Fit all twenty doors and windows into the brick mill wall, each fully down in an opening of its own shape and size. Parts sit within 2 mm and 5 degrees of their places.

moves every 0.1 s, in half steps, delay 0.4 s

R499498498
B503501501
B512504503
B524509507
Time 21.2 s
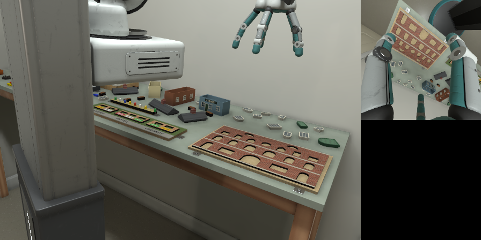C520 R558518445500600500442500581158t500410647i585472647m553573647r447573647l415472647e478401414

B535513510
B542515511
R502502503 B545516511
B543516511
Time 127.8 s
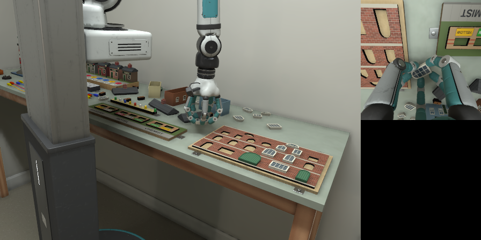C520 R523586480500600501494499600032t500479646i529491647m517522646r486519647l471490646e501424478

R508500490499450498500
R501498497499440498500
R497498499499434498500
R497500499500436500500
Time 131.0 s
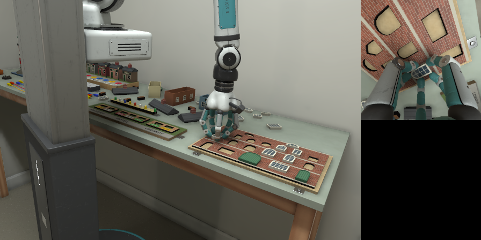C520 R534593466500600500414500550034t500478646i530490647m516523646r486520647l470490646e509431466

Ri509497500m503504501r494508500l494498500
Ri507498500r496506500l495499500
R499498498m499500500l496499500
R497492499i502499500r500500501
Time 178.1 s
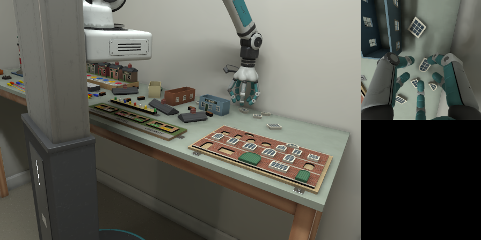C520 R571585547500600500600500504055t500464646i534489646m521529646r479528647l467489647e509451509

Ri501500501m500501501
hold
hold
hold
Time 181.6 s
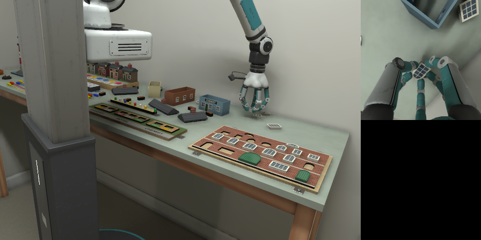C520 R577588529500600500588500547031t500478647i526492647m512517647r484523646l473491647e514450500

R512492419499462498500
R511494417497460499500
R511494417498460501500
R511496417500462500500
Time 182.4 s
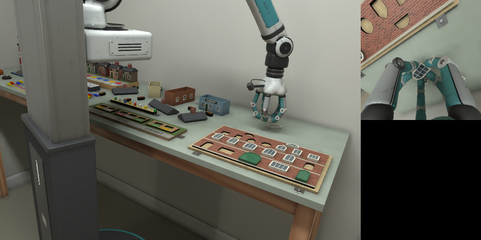C520 R583585493500600500547500588031t500478647i526491647m512517646r484523646l473491647e517445481

R512500419499462498500
R511502417500460500500
R511502417500460500500
R512500419499462498500
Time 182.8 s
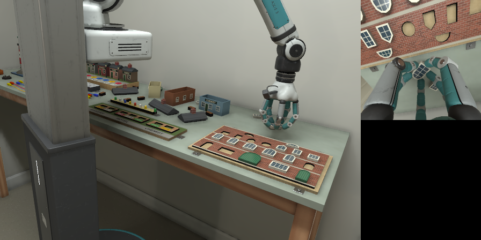C520 R586585475500600501520500598031t500478647i526491647m512517646r484523646l473491647e518445471

R510502420497462499500
R510502420498460501500t500504498m499496498r501497499
R510502420500460500500
R509504418500462500500
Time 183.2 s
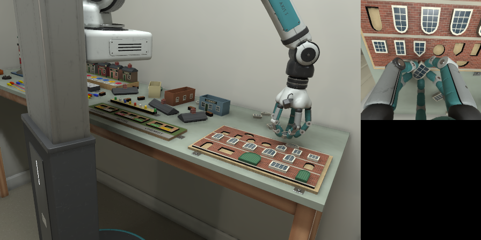C520 R588585460500600501495499600031t500478647i526491647m512517646r484523646l473491647e519448461

R508506421499464498500
R508510434499468498500
R506512452499476498500
R503512473500486500500
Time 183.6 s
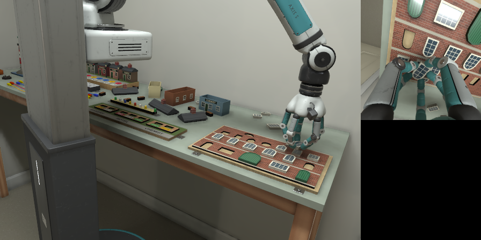C520 R591586440499600500463499593031t500478646i526491647m513517646r484523646l473491647e520451452

R501508487500494500500
hold
R497498499499500498500
hold
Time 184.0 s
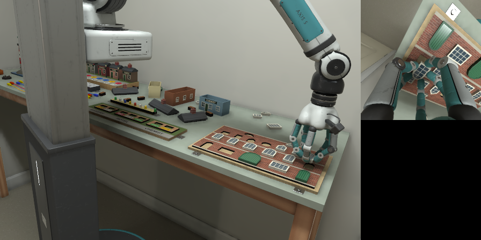C520 R593589426500600500442500582031t500478646i526491647m513517646r484523646l473491647e521457445

hold
R497498502
hold
R496500501
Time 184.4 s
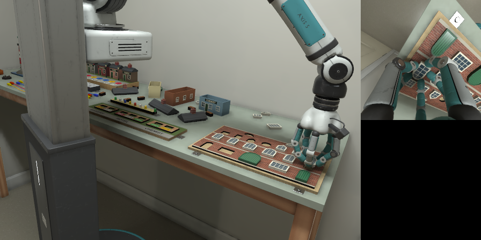C520 R594590424500600500440500580031t500478646i526491647m513517646r484523646l473491647e521458444

R496504501
R496508501t500502499i497501499m499498499r501498499l502500499
R496508501t500499500i499500500m500499500r500499500l501500500
R497506499i501500500m500501500r500501500l499500500
R498504501m501501500r499501500l499500500
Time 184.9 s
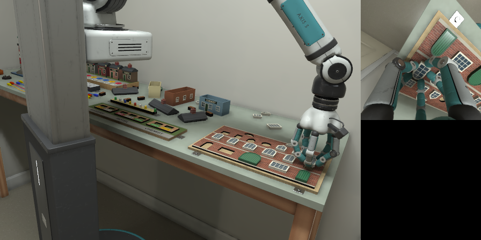C520 R594590424500600500440500580031t500478646i526491647m513517646r484523646l473491647e521458444

Rt500499500i501500500r499501500l499500500
Ri501499500m501501500r499501500l498500500
R497498499t500495500i505498500m503504500r497504500l494498500
Rt500492500i507497500m505507500r497505500l494498500
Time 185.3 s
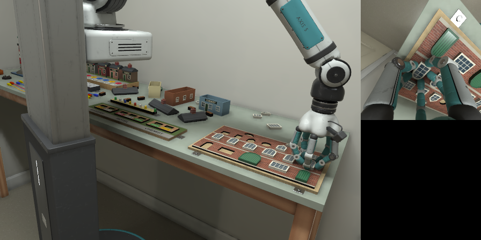C520 R593592424500600500440500580033t500477647i527491647m513518647r484524646l472491647e522460444

Ri505499500r497503500
Rr499501500
Rm501502500r500499500l498499500
Rr501498500
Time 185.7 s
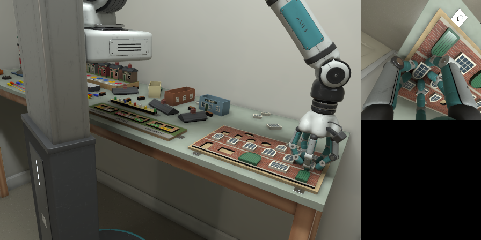C520 R594593424500600500440500580040t500473647i530490647m515520647r482526646l469490647e522460444

Rl499500500
R495498503l501500500
Rl501500500
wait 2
R497492499
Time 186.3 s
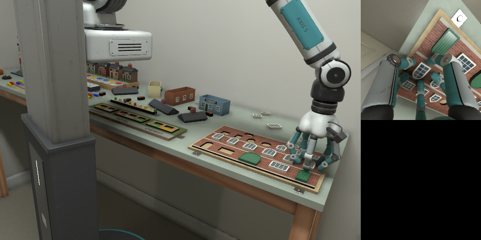C520 R594593424500600500440500580048t500468647i533489647m519525647r481527646l465489647e522460444

R498484504
R499470516500502500500i499500500l501501500
R498464533500504500500t500497500i501499500m502502500r499502500l499500500
R501468560500508500500t500494500i504498500m504505500r497505500l496499500
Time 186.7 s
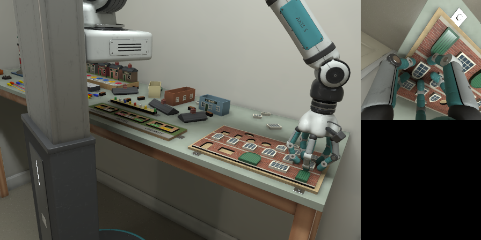C520 R593593425500600500440500580048t500468647i533489647m519525647r481526646l466489647e522460444

R500478585500512500500t500491500i508497500m506508500r495507500l492498500
R501484599500512500500t500490500i510497500m506509500r494509500l490497500
R500490605500514500500t500489500i511497500m507509500r493509500l489496500
R501492607502514499500t500489500i511497500m507509500r493509500l489496500
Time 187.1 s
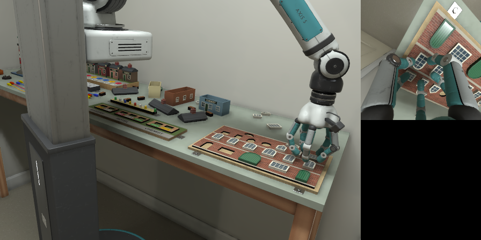C520 R593587430500600500442500581051t500466647i533489647m519526647r480527646l466489647e521456446

R502492608502514499500t500489500i511496500m507510500r493509500l489496500
R501494607500514500500t500490500i510497500m506509500r494509500l490497500
R501498607500514500500i506498500l494498500
R501500607500514500500l498499500
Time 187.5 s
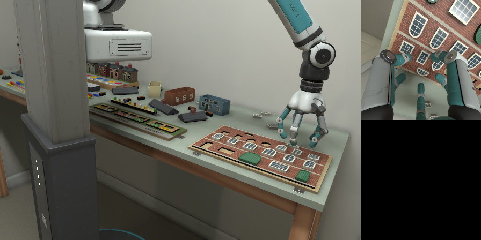C520 R594584451500600499450500587076t500453647i545485647m527537647r473537646l455485647e521451457

R501502607503514501500
R501504607503514501500
R501506607500514500500
R504508607500514500500
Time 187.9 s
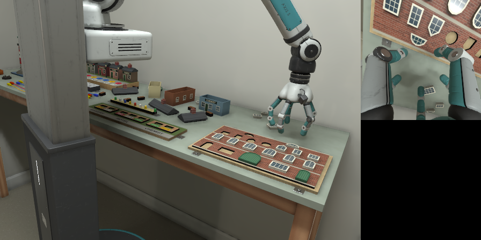C520 R595584474500600499460501592098t500442647i555482647m533546647r467546646l444482647e521450469

R503510605502514499500
R501512604502512499500
R500512602502512499500
R499514590500512500500
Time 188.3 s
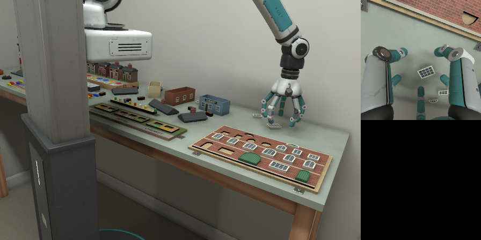C520 R596585494500600499468500595099t500442647i555482647m534547647r466547646l444482647e521454481

R501514575500510500500
R500512546502506499500
R500508522
hold
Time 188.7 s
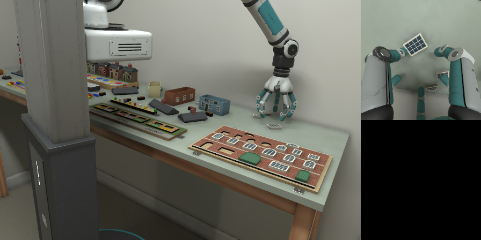C520 R596588520500600500479500598100t500442647i555482647m534547647r466547646l444482647e521461493

hold
R499498498
hold
hold
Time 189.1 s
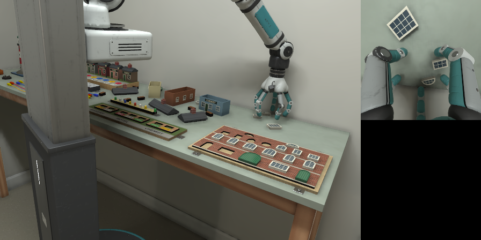C520 R597591529500600500483500599100t500442647i555482647m534547647r466547646l444482647e521467498

hold
hold
R499496496
hold
R499498498
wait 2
R499506498500502500500
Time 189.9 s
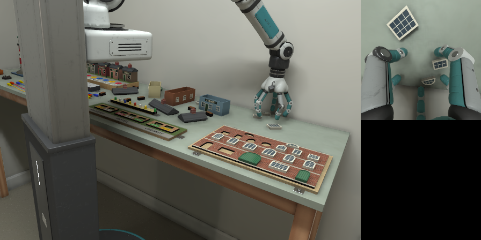C520 R597591529500600500483500599100t500442647i555482647m534547647r466547646l444482647e521467498

R499514496
R499516496
R499510498
R493504500
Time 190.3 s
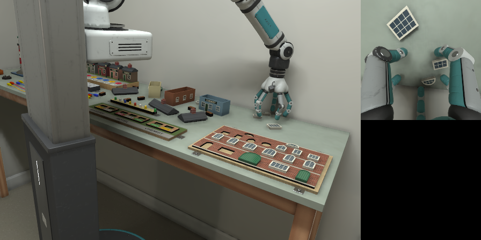C520 R597591529500600500483500599100t500442647i555482647m534547647r466547646l444482647e521467498

R487500502
R480498502
R474498501
R472498502
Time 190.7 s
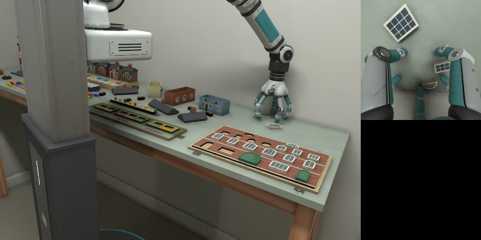C520 R597594528500600500484500599100t500442647i555482647m534547647r466547646l444482647e521469498

R471498503
R471498503
R472496502
R472498502
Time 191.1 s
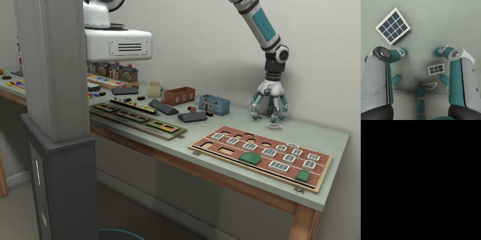C520 R593594529500600500484500599100t500442647i555482647m534547647r466547646l444482647e520466499

R473498504
R478498503
R483498500
R490492500
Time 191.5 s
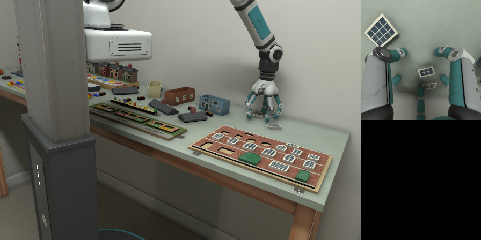C520 R587594530500600500484500599100t500442647i555482647m534547647r466547646l444482647e519462500

R496488501500498500500t500502500i499500500m499499500r501498500l501501500
R498482504500494500500t500505500i495502500m497496500r503496500l505502500
R497482507500490500500t500509500i492503500m495493500r505493500l508503500
R498486511500486500500t500510500i490503500m494491500r506491500l510503500
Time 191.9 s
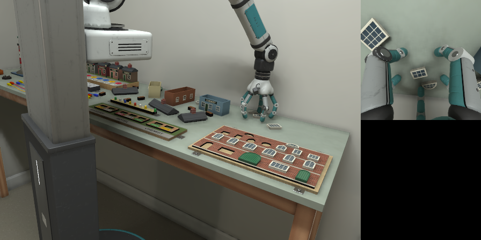C520 R583594530500600500484500599100t500442647i555482647m534547647r466547646l444482647e517459501

R499490513500484500500t500511500i489503500m493491500r507491500l511503500
R497494514500482500500t500511500i489503500m493491500r507490500l511504500
R497496514500482500500t500511500i489504500m493490500r507490500l511504500
R497496514500482500500t500511500i489504500m493490500r507490500l511504500
